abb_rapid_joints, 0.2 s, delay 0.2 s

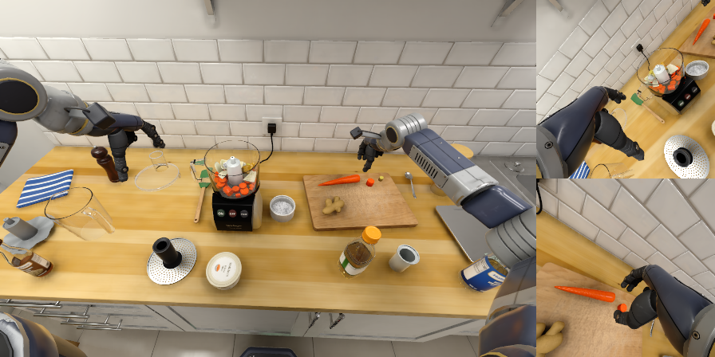R joints 41 77 -78 59 56 -59 27, 685 -309 153, 0 0 -100, 99 -12 0, 46, tips 15 16 124, 24 78 126, 6 78 126, -10 41 65, -22 39 59. L joints 69 83 -54 104 80 -91 14, 474 300 335, 1 0 -100, -97 26 0, 96, tips 15 12 123, 23 -106 124, 6 -106 125, -10 -40 66, -21 -39 60. Torso joints 694. Base. Head 2 46. Camera 115 3 656, 69 2 -72, 4 -100 0
T_ROB_R: MoveAbsJ [41.0,76.5,-78.3,59.5,56.4,-59.3,27.4], vmax, fine, tool0;
T_ROB_R: g_MoveTo 46.5;
T_ROB_R: Set_thumb [14.7,16.3,124.2];
T_ROB_R: Set_index [24.1,77.6,125.8];
T_ROB_R: Set_middle [6.5,77.8,125.6];
T_ROB_R: Set_ring [-9.8,40.7,65.5];
T_ROB_R: Set_little [-21.5,39.0,59.3];
T_ROB_L: MoveAbsJ [68.6,82.7,-54.0,103.8,80.0,-90.7,14.4], vmax, fine, tool0;
T_ROB_L: g_MoveTo 96.0;
T_ROB_L: Set_thumb [15.1,12.3,123.0];
T_ROB_L: Set_index [23.2,-105.5,124.3];
T_ROB_L: Set_middle [6.2,-106.2,125.3];
T_ROB_L: Set_ring [-9.8,-40.0,66.2];
T_ROB_L: Set_little [-21.3,-38.9,60.0];
Set_torso [693.7];
Set_base [0.0,0.0,0.0];
Set_head [2.0,46.1];

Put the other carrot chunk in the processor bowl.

T_ROB_R: MoveAbsJ [40.3,75.1,-78.1,48.3,55.4,-54.5,26.4], vmax, fine, tool0;
T_ROB_R: g_MoveTo 46.6;
T_ROB_R: Set_thumb [14.8,16.0,124.2];
T_ROB_R: Set_index [24.0,77.7,125.8];
T_ROB_R: Set_middle [6.5,77.9,125.6];
T_ROB_R: Set_ring [-9.8,40.8,65.6];
T_ROB_R: Set_little [-21.3,39.0,59.3];
T_ROB_L: MoveAbsJ [68.6,82.9,-53.8,103.8,80.1,-90.8,14.4], vmax, fine, tool0;
T_ROB_L: Set_thumb [15.0,12.0,123.1];
T_ROB_L: Set_index [22.6,-105.7,124.2];
T_ROB_L: Set_ring [-9.8,-40.1,66.0];
T_ROB_L: Set_little [-20.8,-38.7,59.8];
Set_torso [692.8];
Set_base [-0.1,0.1,0.0];
Set_head [2.1,46.1];
